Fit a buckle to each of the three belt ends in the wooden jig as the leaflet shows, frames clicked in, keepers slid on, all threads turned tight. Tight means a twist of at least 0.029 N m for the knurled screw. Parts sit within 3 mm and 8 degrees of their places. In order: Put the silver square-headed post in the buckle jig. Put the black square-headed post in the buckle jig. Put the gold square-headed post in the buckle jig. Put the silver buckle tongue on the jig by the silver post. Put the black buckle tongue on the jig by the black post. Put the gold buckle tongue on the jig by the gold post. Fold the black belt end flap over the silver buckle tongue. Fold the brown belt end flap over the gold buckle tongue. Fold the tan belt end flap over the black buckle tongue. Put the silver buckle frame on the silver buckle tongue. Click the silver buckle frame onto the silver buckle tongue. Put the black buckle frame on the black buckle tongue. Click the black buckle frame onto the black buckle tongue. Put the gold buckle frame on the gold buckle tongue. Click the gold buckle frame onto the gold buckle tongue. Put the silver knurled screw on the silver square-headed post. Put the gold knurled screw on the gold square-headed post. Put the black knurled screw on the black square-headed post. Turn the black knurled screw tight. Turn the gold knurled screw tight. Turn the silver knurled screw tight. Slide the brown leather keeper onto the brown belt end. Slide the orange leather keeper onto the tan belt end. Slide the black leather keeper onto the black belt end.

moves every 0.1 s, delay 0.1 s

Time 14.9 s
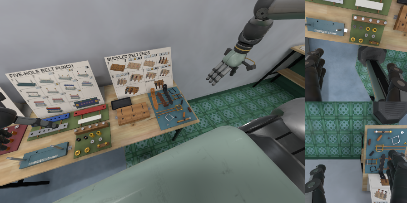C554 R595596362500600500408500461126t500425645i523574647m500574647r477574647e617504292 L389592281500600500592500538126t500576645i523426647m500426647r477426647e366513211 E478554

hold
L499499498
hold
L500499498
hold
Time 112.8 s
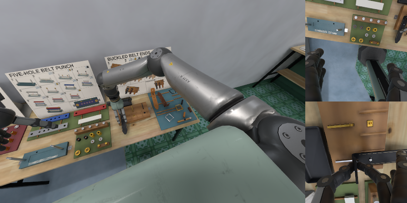C554 R443662344499600497530497405001t500490644i523586642m500508647r477581644e508556333 L389592280500600500592500538126t500576645i523426647m500426647r477426647e367513211 E478554

Rm500500499
Rt500497499m500502499
Rt500492500i500505496m500508499r500507496
Rt500490501i500509494m500510500r500512493
Rt500493501i500512491m500507500r500516490
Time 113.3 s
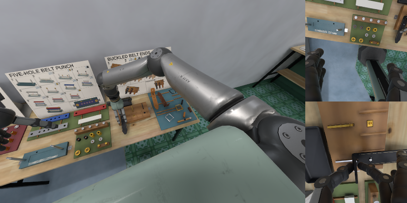C554 R443662344499600497530497405009t500486644i523588641m500512646r477584643e508556333 L389592280500600500592500538126t500576645i523426647m500426647r477426647e367513211 E478554

Rt500497501i500511492m500503500r500513490
Rt500500501r500509493
Ri500507494r500507494
Ri500504496
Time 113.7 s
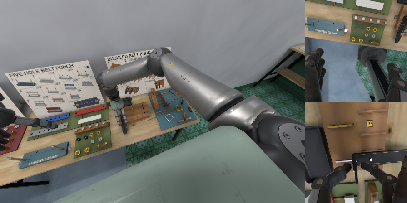C554 R443662344499600497530497405019t500481645i523599633m500517646r477597634e508556333 L389592280500600500592500538126t500576645i523426647m500426647r477426647e367513211 E478554

Ri500503497
Rr500504496
hold
R501499500t500498500m500502501
R500497503t500497500r500504496
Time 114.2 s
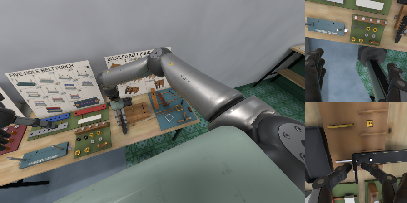C554 R443662344499600497530497405018t500481645i523602629m500517646r477600632e508556333 L389592280500600500592500538126t500576645i523426647m500426647r477426647e367513211 E478554

R499495507m500503500
R498492511
R497488513
R497481512
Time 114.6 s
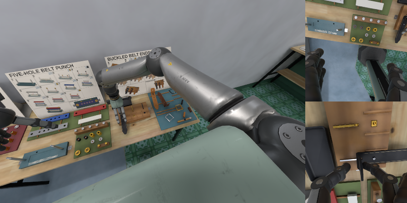C554 R442660347499600497530497405023t500479645i523603629m500520647r477600632e507556332 L389592280500600500592500538126t500576645i523426647m500426647r477426647e367513211 E478554

R499476509500501500500
R508480506500508500500
R519489503500517500500
R529495502501526499500
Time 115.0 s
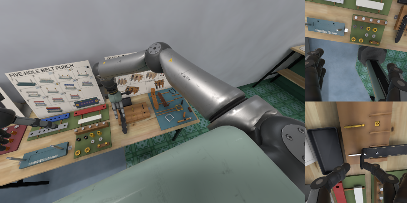C554 R442652351499600497526497403024t500479645i523603629m500520646r477600632e508551333 L389592280500600500592500538126t500576645i523426647m500426647r477426647e367513211 E478554

R534498502501532499500
R536499503501534499500e533502514
R536499503500534499500e531496512
R536499502500535499500
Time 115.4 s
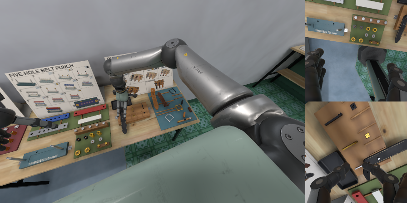C554 R455651353499600498481498402024t500479645i523603629m500520646r477600632e522552340 L389592280500600500592500538126t500576645i523426647m500426647r477426647e367513211 E478554

R536499502501535499500e532500509
R537500503501535499500e532496508
R537499503500535500500e533498506
R537499503500535500500e533502505 Le500496503
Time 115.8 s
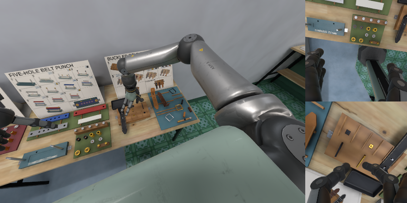C554 R470651354500600500434500425024t500479645i523603629m500520646r477600632e537550344 L389591280500600500592500538126t500576645i523426647m500426647r477426647e367513210 E478554

R537500503501535499500e530497503
R536500503501535499500e530496502
R536498503501535500500e532500500
R537499502500535500500e534504499
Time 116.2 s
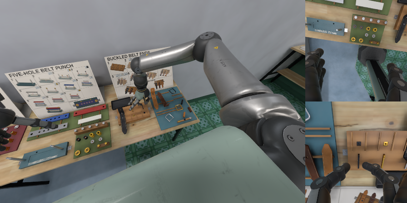C554 R485651356500600501405500468024t500479645i523603629m500520646r477600632e551549346 L389592280500600500592500538126t500576645i523426647m500426647r477426647e367513210 E478554

R537500502500535501500
R536500503501535501500
R537500503501535500500
R536499503501535500500
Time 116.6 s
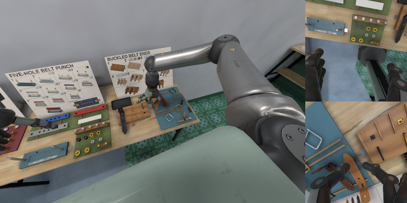C554 R501651357499600501402499521024t500479645i523603629m500520646r477600632e567551345 L389592280500600500592500538126t500576645i523426647m500426647r477426647e367513210 E478554

R535499502500535501500
R536500502500535501500e532502490
R535500502501534501500e530501489
R532501503501531501500e526502490
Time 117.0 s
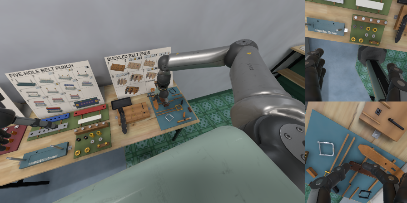C554 R516651359499600502426498567024t500479645i523603629m500520646r477600632e582553341 L389592280500600500592500538126t500576645i523426647m500426647r477426647e367513210 E478554

R528504502500526501500
R520509501500519500500
R512511500500511500500
R505508500500505500500
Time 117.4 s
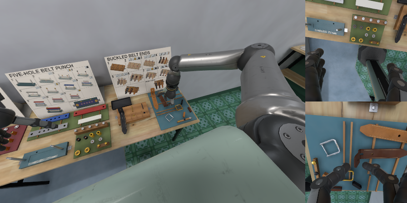C554 R527653360499600503458497591024t500479645i523603629m500520646r477600632e592555337 L389592280500600500592500538126t500576645i523426647m500426647r477426647e366513211 E478554

hold
R500499499
hold
hold
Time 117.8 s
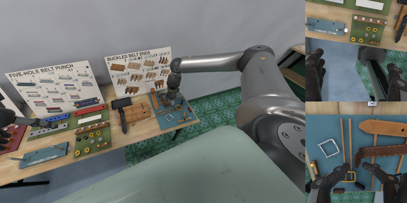C554 R529656360499600503462497592024t500479645i523603629m500520646r477600632e593556336 L389592280500600500592500538126t500576645i523426647m500426647r477426647e367513211 E478554

hold
hold
R499499499
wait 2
R501500499
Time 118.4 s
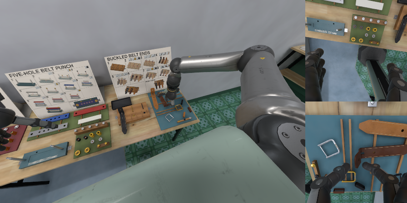C554 R529655360499600503462497592024t500479645i523603629m500520646r477600632e593556336 L389592280500600500592500538126t500576645i523426647m500426647r477426647e367513211 E478554

hold
R500503500
R499510502
R498515503
R498516503
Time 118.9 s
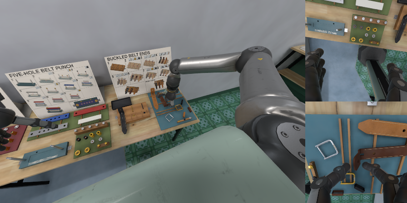C554 R528659361499600503462497592024t500479645i523603629m500520646r477600632e592557337 L389592280500600500592500538126t500576645i523426647m500426647r477426647e367513211 E478554

R499515503
R499513502
R499509501
hold
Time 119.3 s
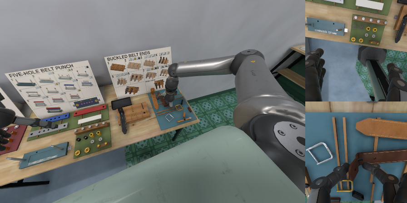C554 R527665363499600503462497592024t500479645i523603629m500520646r477600632e589560337 L389592280500600500592500538126t500576645i523426647m500426647r477426647e367513211 E478554

hold
hold
Rt500504500m500497500r500503497
Rt500506500m500496500
Rm500496500
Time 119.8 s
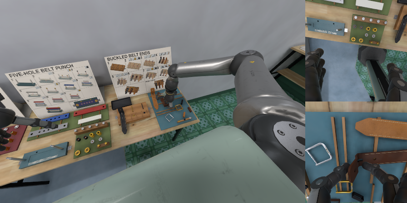C554 R527666363499600503462497592022t500480645i523603629m500519646r477600632e589561338 L389592280500600500592500538126t500576645i523426647m500426647r477426647e367513211 E478554

Rt500506500m500495500r500503497
Rt500506500m500496500
Rt500506500m500495500
Rt500506500m500495500
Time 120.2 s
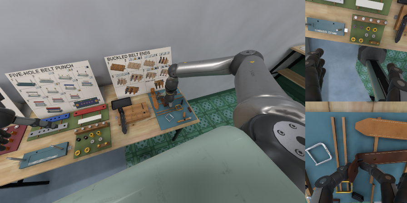C554 R527666363499600503462497592010t500486645i523603629m500514646r477599632e589561338 L389592280500600500592500538126t500576645i523426647m500426647r477426647e367513211 E478554

Rt500506500m500495500
R500500500t500506500m500495500
Rt500502499m500499499
Rt500508496i500497503m500487494r500502498
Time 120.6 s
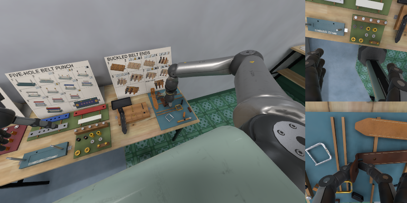C554 R527666363499600503462497592002t500491646i523603629m500511647r477599632e589561338 L389592280500600500592500538126t500576645i523426647m500426647r477426647e367513211 E478554

Rt500515492i500494505m500476487r500499501
Rt500519489m500469482r500496503
Ri500494505m500471483r500494504
R501497499t500518490i500494505m500471483r500494505
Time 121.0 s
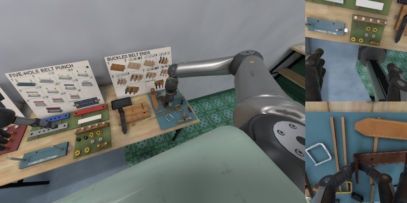C554 R527666363499600503462497592000t500493644i523597634m500509646r477596635e589561338 L389592280500600500592500538126t500576645i523426647m500426647r477426647e367513211 E478554

R501492499i500493505r500493504
R500484500i500493505r500493504
R499476502r500493504e502486500
R498468505i500494503r500493504
